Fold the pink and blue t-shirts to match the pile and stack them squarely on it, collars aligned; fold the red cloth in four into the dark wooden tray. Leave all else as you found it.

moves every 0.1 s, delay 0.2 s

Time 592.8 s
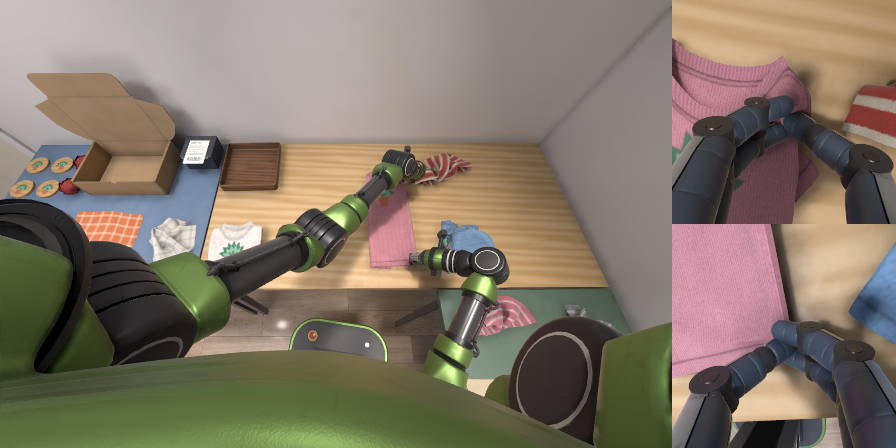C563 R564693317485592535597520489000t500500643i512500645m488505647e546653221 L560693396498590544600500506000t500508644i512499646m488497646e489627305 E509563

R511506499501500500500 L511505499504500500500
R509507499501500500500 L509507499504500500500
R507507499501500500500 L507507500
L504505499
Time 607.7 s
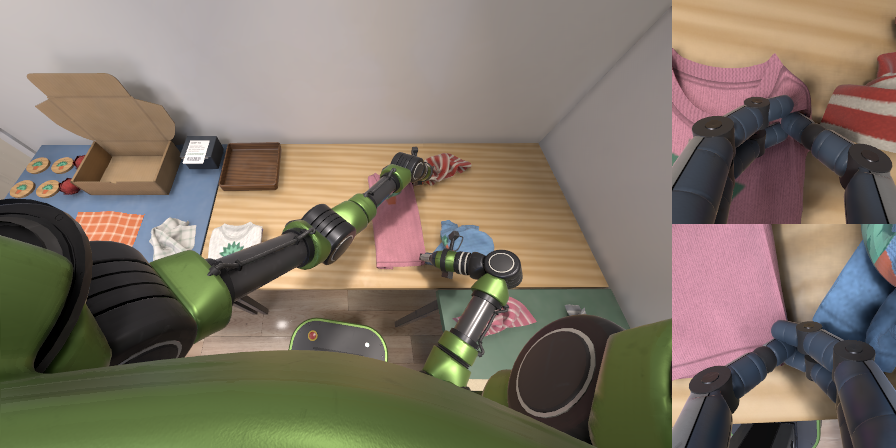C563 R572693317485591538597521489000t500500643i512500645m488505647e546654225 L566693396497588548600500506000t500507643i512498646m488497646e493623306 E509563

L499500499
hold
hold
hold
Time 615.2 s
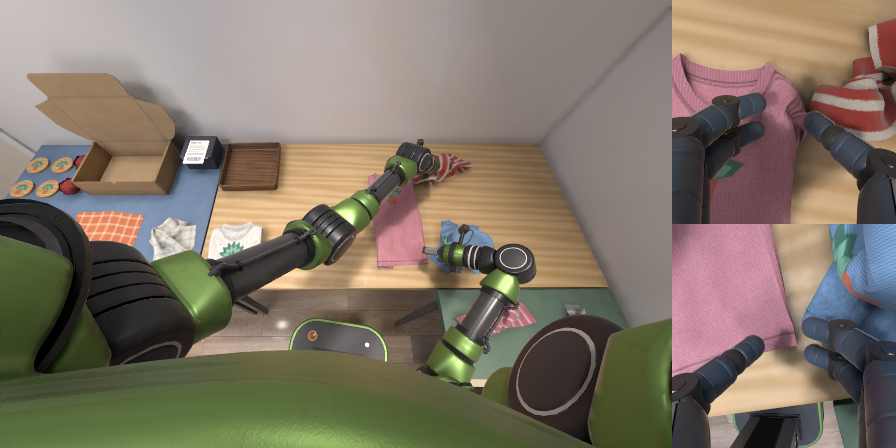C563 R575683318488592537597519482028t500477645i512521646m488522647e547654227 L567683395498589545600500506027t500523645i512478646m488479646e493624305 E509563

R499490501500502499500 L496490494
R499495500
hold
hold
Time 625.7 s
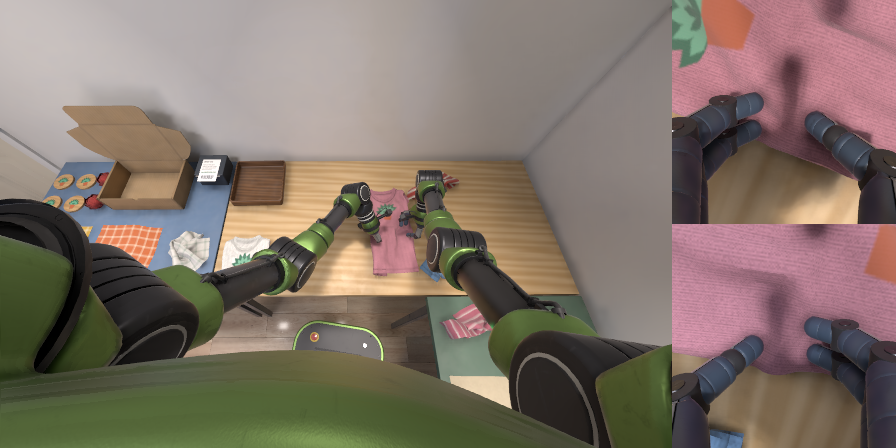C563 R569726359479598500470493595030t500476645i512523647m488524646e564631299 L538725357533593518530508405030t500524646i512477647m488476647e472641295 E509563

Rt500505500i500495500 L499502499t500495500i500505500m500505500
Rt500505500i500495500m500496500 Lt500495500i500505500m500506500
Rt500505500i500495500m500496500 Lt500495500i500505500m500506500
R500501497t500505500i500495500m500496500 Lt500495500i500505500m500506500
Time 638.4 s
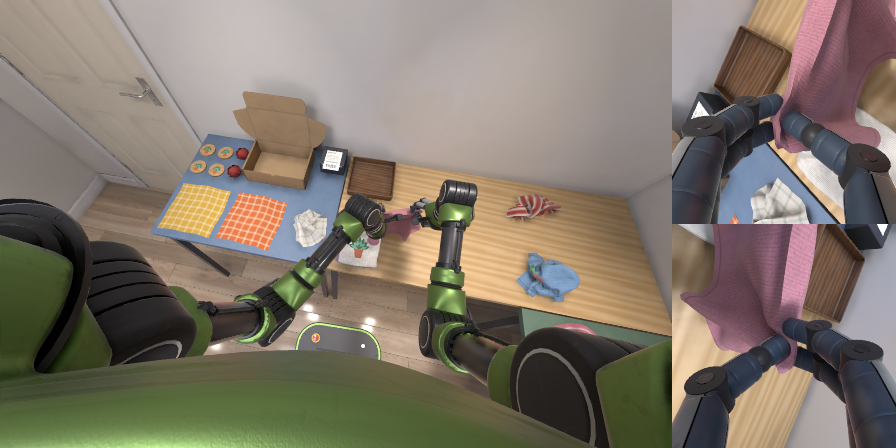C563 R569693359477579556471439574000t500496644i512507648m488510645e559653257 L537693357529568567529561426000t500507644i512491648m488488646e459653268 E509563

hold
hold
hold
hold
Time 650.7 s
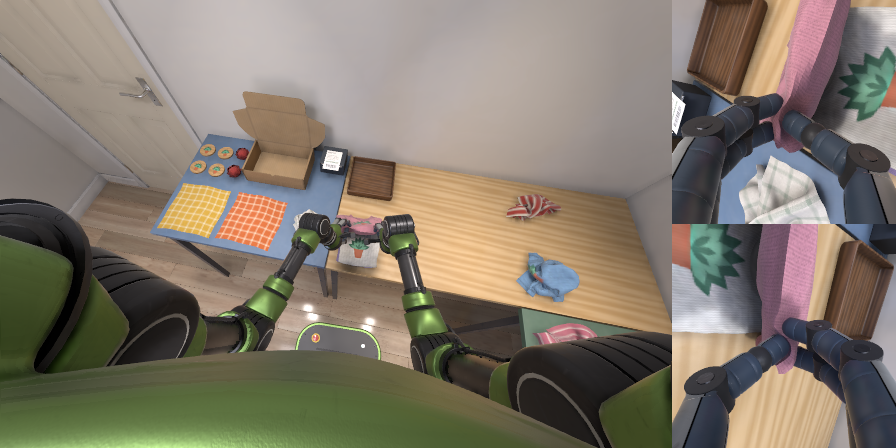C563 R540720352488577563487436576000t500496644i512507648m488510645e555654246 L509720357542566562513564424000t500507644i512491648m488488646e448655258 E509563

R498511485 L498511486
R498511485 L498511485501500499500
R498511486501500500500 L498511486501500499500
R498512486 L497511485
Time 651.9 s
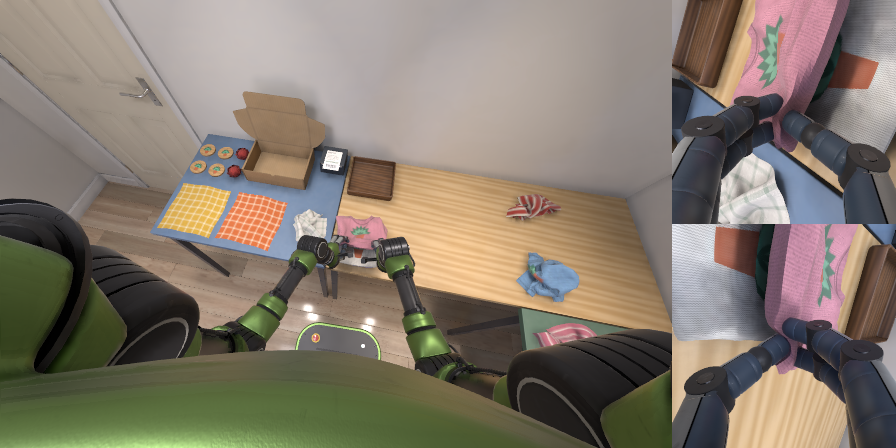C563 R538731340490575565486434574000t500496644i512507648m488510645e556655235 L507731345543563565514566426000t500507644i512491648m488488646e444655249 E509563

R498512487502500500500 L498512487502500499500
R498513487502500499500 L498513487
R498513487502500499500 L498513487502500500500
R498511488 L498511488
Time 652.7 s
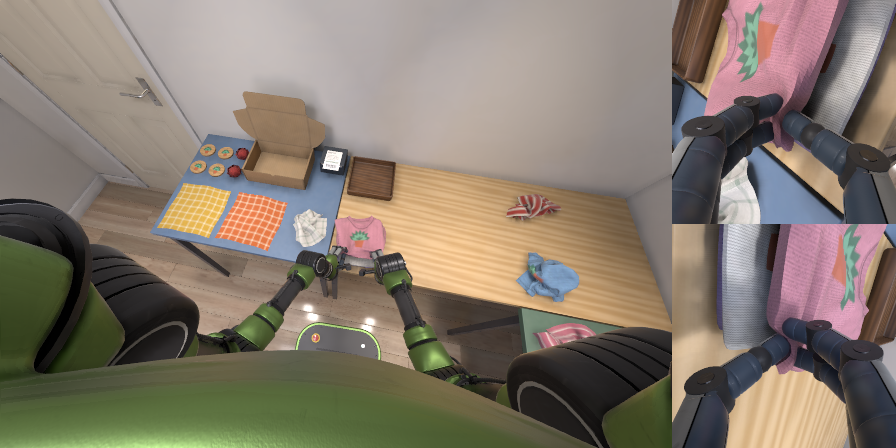C563 R537738333490573567486432572000t500496644i512507648m488510645e557654230 L506738338543560567514569429000t500507644i512491648m488488646e442654245 E509563

hold
R500500499
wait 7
R500495502 L500495502
R501490505499500501500 L500490505499500500500
R502483511 L501483511498500500500
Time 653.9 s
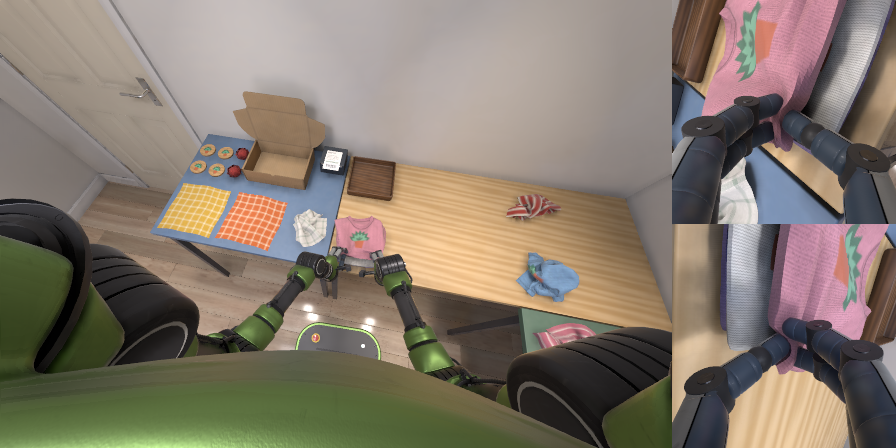C563 R537739333490573568486431571000t500496644i512507648m488510645e558654229 L506739337543560567514569429000t500507644i512491648m488488646e441654245 E509563

R502477515498500501500 L502478515497500500500
R503474518497500500500 L503474518
R503473519497499500500 L503473519497500501500
R503473520497499501500 L503473520
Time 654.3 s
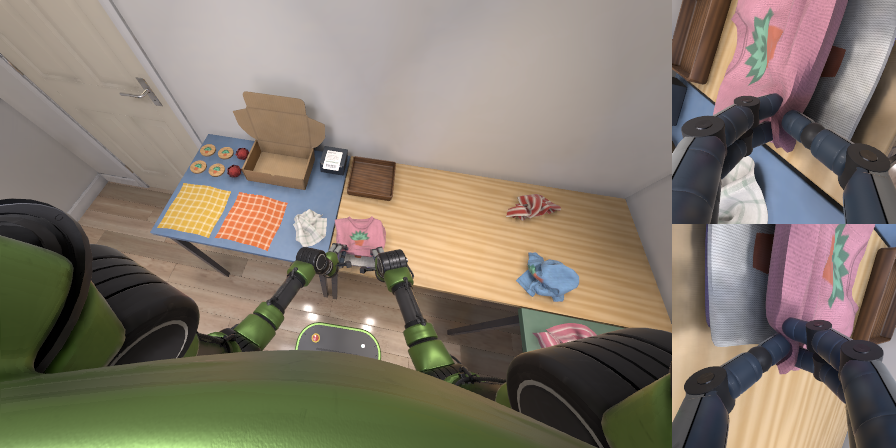C563 R538735336490573567486432572000t500496644i512507648m488510645e557655231 L506735340543561566514568428000t500507644i512491648m488488646e442654246 E509563

R503474520 L503473521497500501500
R503474521 L503474521
R503475521499500500500 L503474521
R503474522 L503475521
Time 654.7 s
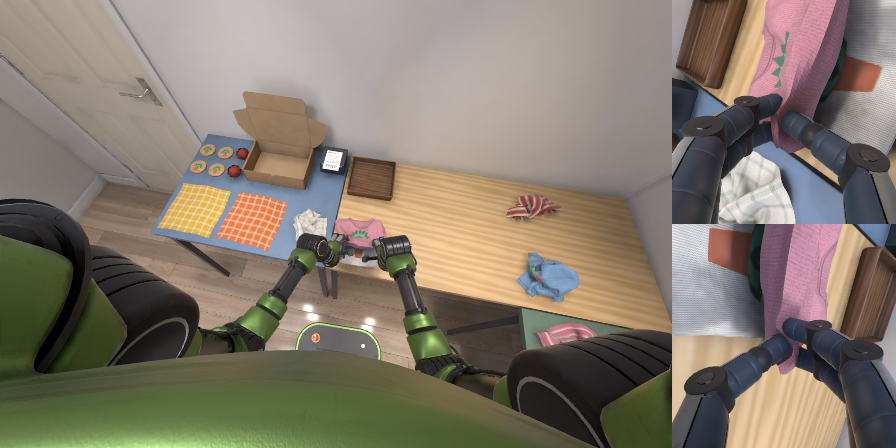C563 R539726342488576564486435574000t500496644i512507648m488510645e556655236 L507726346543564564514566426000t500507644i512491648m488488646e444655249 E509563

R503475522499501500500 L503475522
R503475523 L503476523499500500500
R503476523499500500500 L503476523
R503476523 L503476523
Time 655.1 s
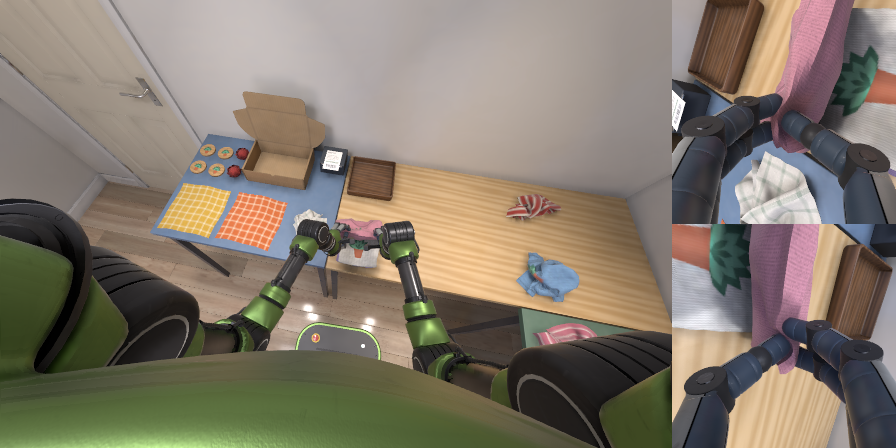C563 R540718349488576564486435575000t500496644i512507648m488510645e555655241 L508719353543564563514565425000t500507644i512491648m488488646e447655254 E509563

R504476523 L504476523
R504476523 L504475523
R504475523 L504475523
R503476522 L503475523
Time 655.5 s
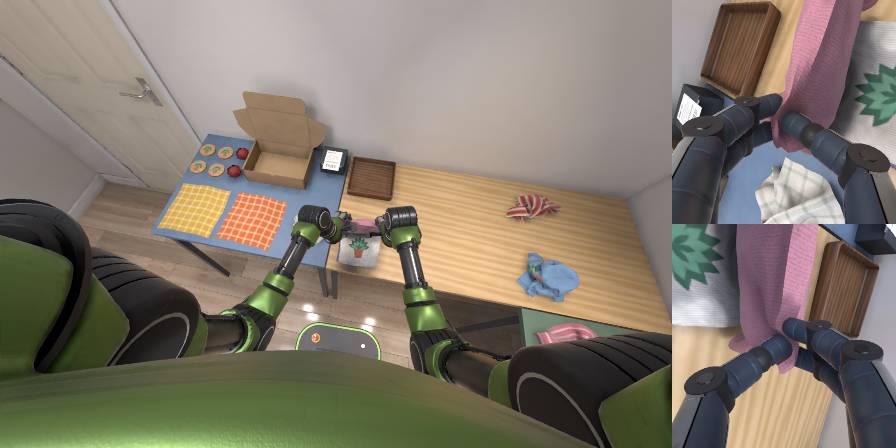C563 R540711356488577563486436576000t500496644i512507648m488510645e554654249 L509711361543565563514564424000t500507644i512491648m488488646e449655260 E509563

R503476522 L503476522
R503476522 L503476522
R504476522 L503476522
R504475522 L503475522
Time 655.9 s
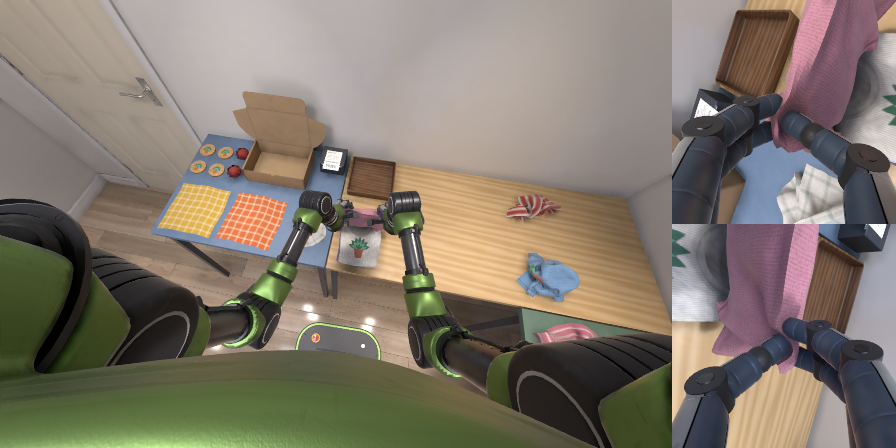C563 R542703364488577563486436576000t500496644i512507648m488510645e554653256 L510703368543565563514564424000t500507644i512491648m488488646e452654266 E509563

R504476522 L503476522
R503479519 L503479518
R502483515 L502483515
R501489508
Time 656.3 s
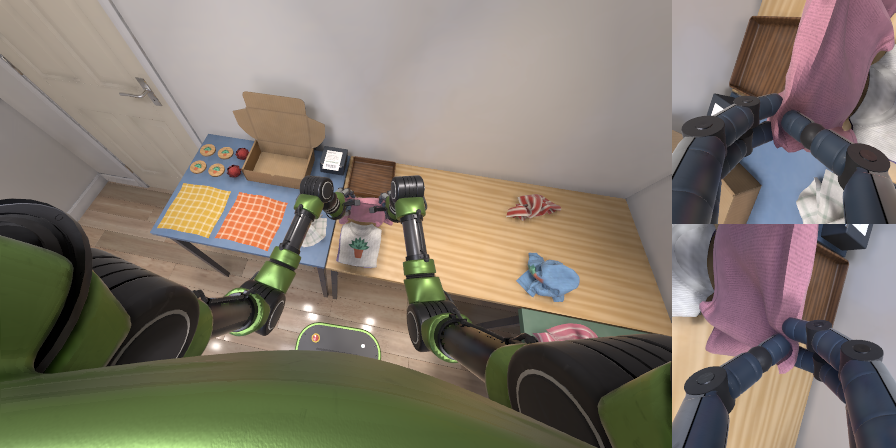C563 R543696371488577563486436576000t500496644i512507648m488510645e553651264 L511696376543565563514564424000t500507644i512491648m488488646e454652273 E509563

L501494503
hold
hold
L500499499
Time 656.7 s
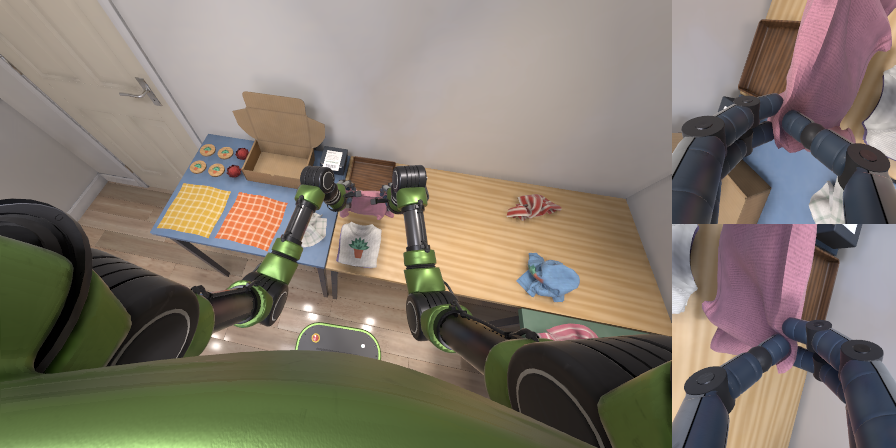C563 R543692375488577563486436576000t500496644i512507648m488510645e553650267 L512692380543565563514564424000t500507644i512491648m488488646e455651277 E509563

hold
hold
B501496500
B505486500
B509474500
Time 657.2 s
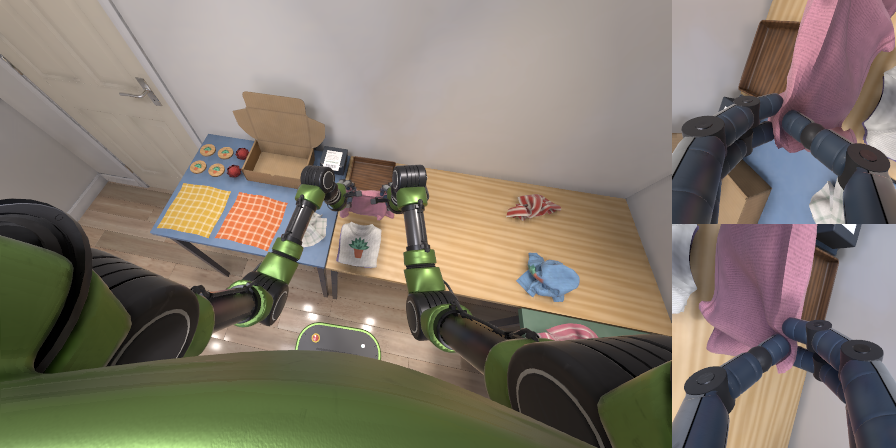C563 R543692375488577563486436576000t500496644i512507648m488510645e553650268 L512692380543565563514564424000t500507644i512491648m488488646e455651277 E509563

B513462500
B516453500
B519444500
B520439500
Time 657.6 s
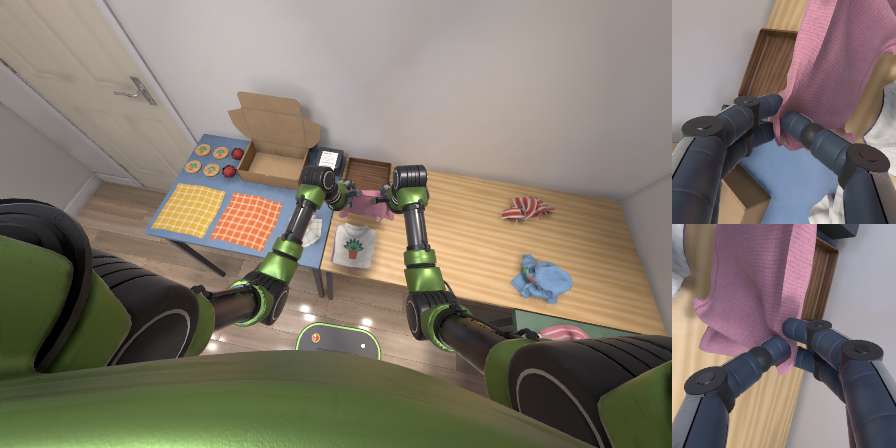C563 R545691376489577563486436576000t500496644i512507648m488510645e557650268 L514692380543565563514564424000t500507644i512491648m488488646e459651278 E509563

R499499499 B521436500
R498498498500500500500 B522435500
B522436500
R499499499 B520440500
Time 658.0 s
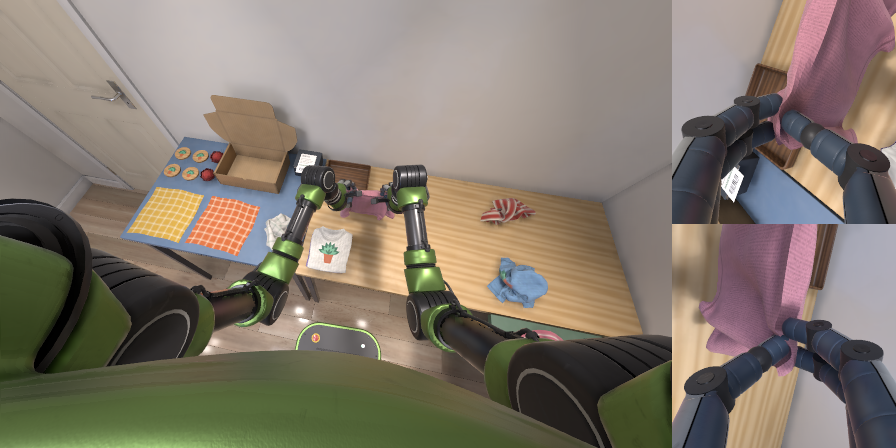C563 R543692375488577563486436576000t500496644i512507648m488510645e553650268 L512692380543565563513564424000t500507644i512491648m488488646e455651277 E509563

B518447499
B515454499
B512464500
B508475500
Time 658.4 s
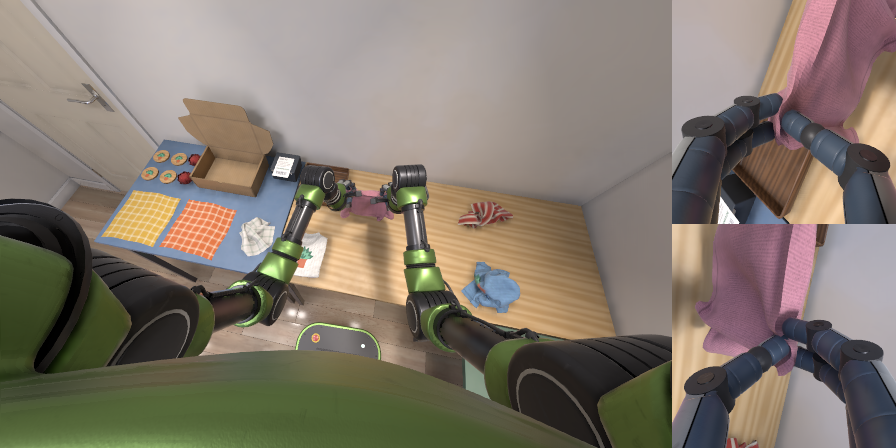C563 R543692375488577563487436576000t500496644i512507648m488510645e552650268 L512692380542565563513564424000t500507644i512491648m488488646e454651277 E509563

B504488500
hold
hold
hold
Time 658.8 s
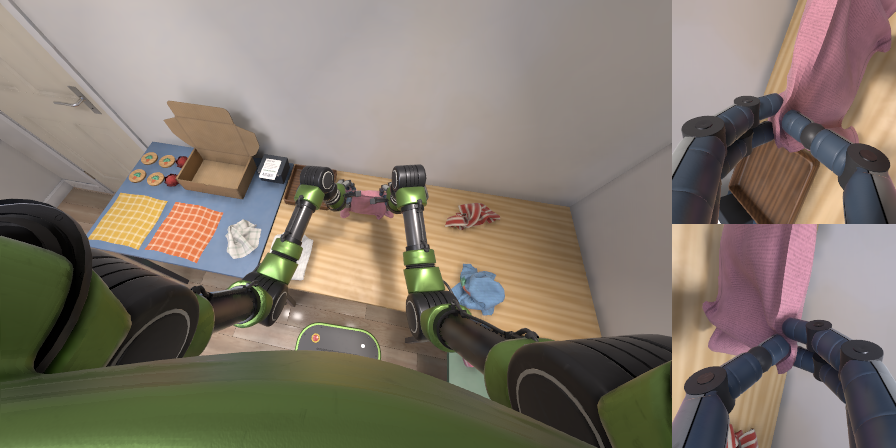C563 R542692375488577563487436576000t500496644i512507648m488510645e551650267 L511692379542565563513564424000t500507644i512491648m488488646e453651276 E509563

hold
hold
hold
hold
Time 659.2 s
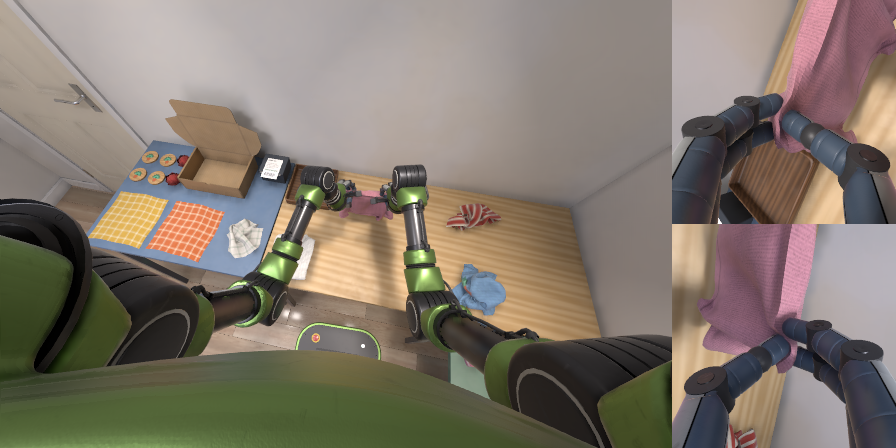C563 R544691375489577563486436576000t500496644i512507648m488510645e555650268 L513692380543565563514564424000t500507644i512491648m488488646e457651277 E509563

hold
hold
hold
hold
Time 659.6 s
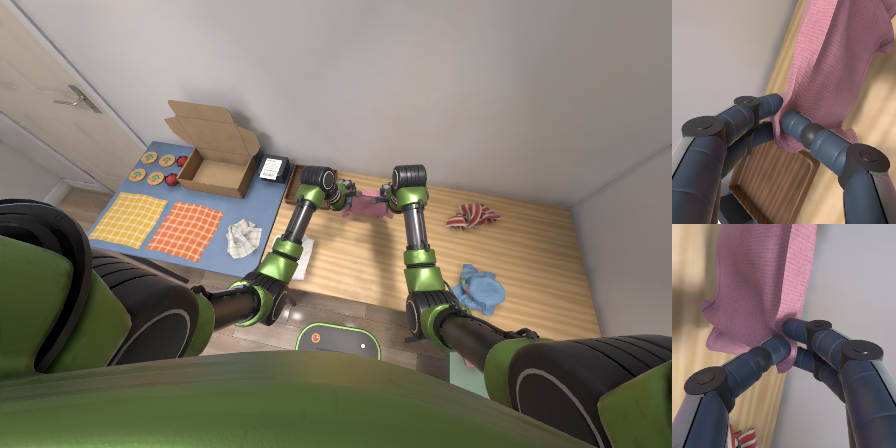C563 R543692375488577563486436576000t500496644i512507648m488510645e553650268 L512692380543565563514564424000t500507644i512491648m488488646e455651277 E509563

hold
hold
E498500
E486500
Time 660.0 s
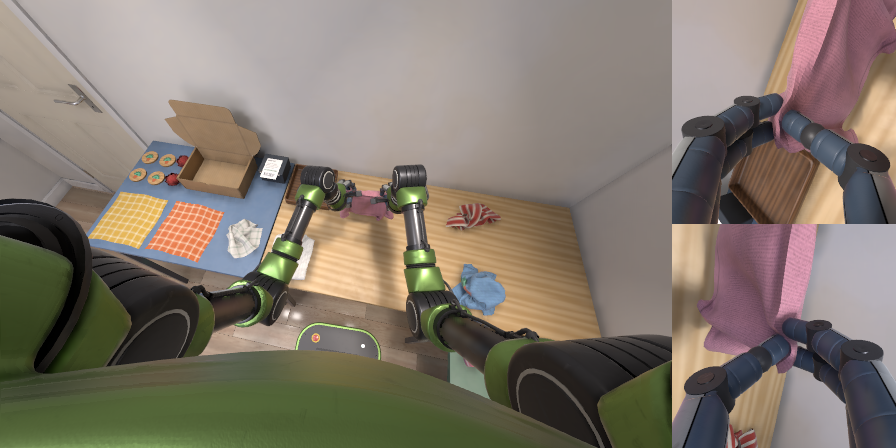C563 R543692375488577563486436576000t500496644i512507648m488510645e554650268 L512692380543565563514564424000t500507644i512491648m488488646e456651277 E509563

E470500
E461500
E469500
hold
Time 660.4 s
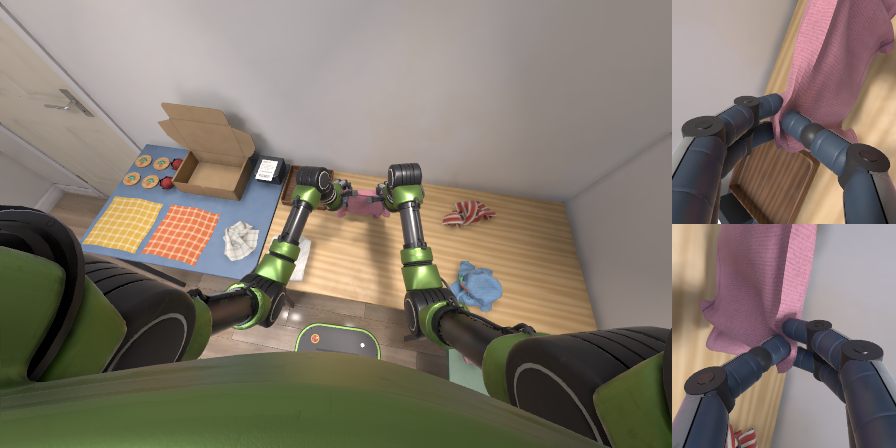C563 R537692377486577562483436575000t500496644i512507648m488510645e552650270 L506692380540565565517564425000t500507644i512491648m488488646e454651275 E506563

hold
hold
hold
hold
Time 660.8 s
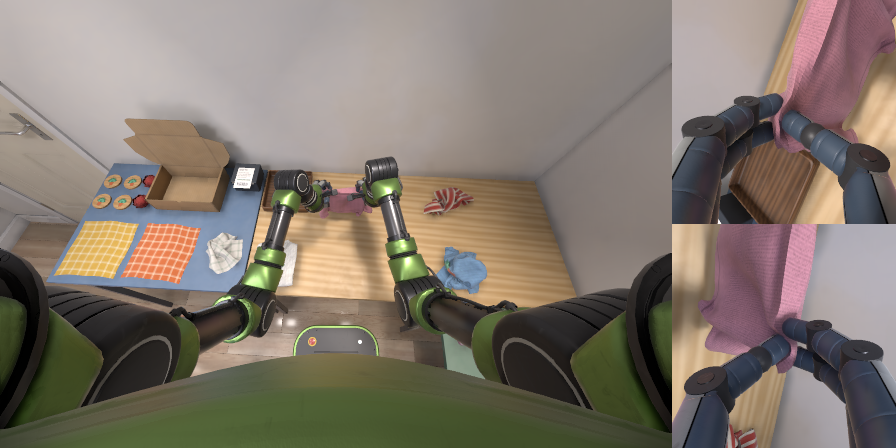C563 R522692380479577560475436573000t500496644i512507648m488510645e548650276 L490692380533565568525564427000t500507644i512491648m488488646e449651270 E500563

hold
R503499504 L503499504
R506500510 L505500510
R510501518 L509501518
R512502523 L512502524
R513504526 L513504526
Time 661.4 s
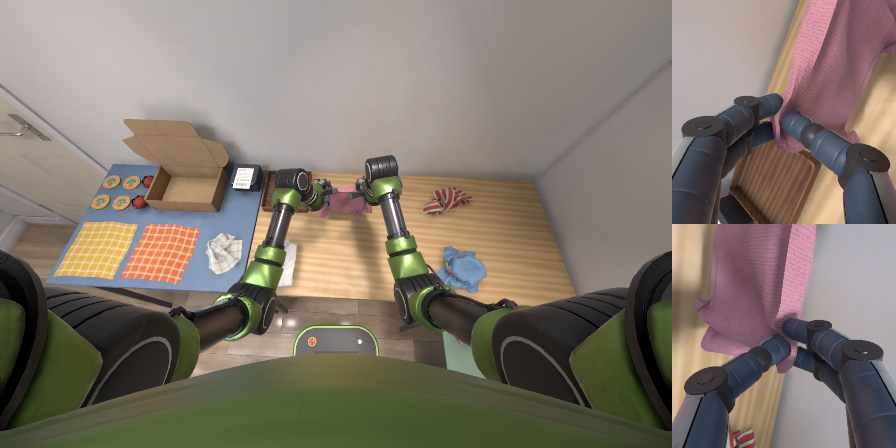C563 R522692382479577560475436573000t500496644i512507648m488510645e548649277 L491692382533565569525564427000t500507644i512491648m488488646e450651272 E500563

R513505527501500500500 L513505526
R512506526 L512506525501500500500
R512508523 L511507523
R510508521 L509509521
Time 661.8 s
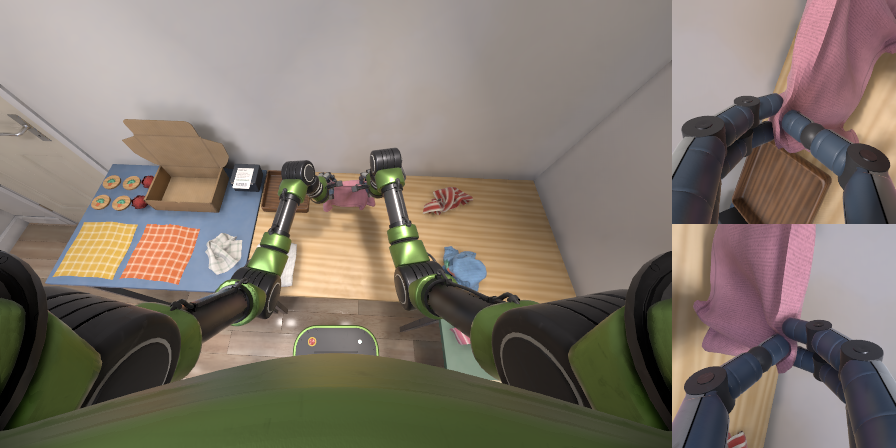C563 R526693391479577560475436573000t500496644i512507648m488510645e548646283 L495693390533565568525564427000t500507644i512491648m488488646e452648279 E500563

R508510520 L508510520
R507511518 L506511518
R505512518501501500500 L505512517
R503514515 L503514515
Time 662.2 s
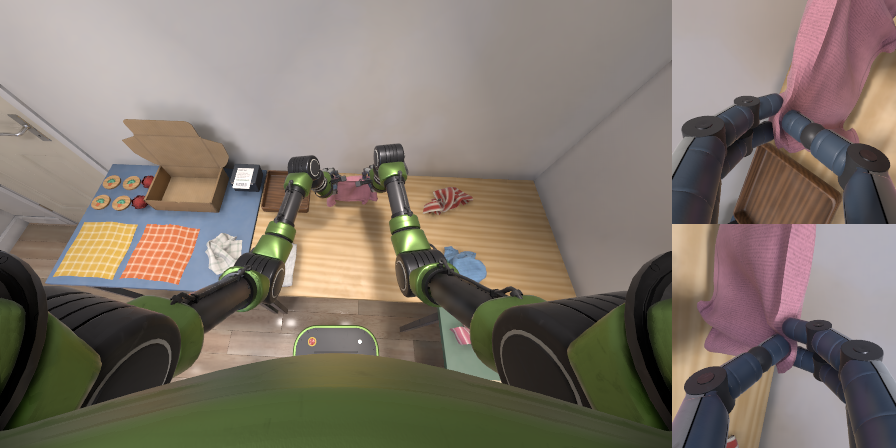C563 R529697398479576561475435572000t500496644i512507648m488510645e548643290 L498697398533565569525565428000t500507644i512491648m488488646e454644287 E500563

R501515514 L501516514
R501519512 L500519513
R500522511 L499522511
R500523507 L499523507
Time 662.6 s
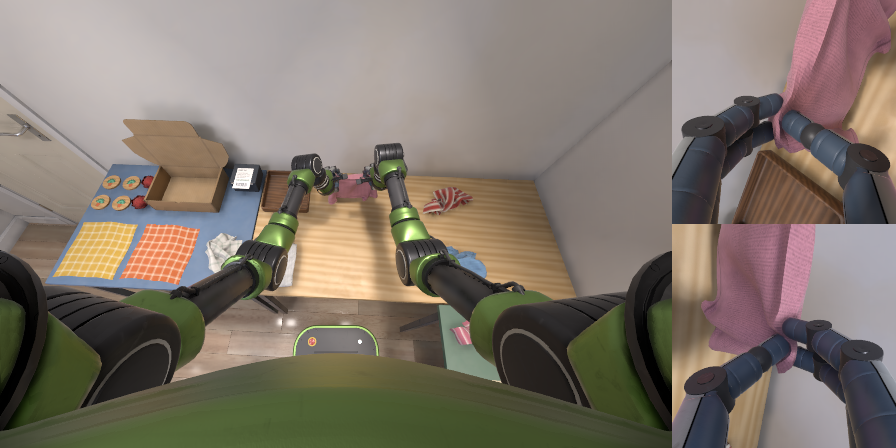C563 R530701404479576562476435572000t500496644i512507648m488510645e548640295 L499702403533565569525565428000t500507644i512491648m488488646e456640293 E500563

R500521502 L500521502
R500518492 L500518491
R500514482 L500514482
R500512474 L500512474
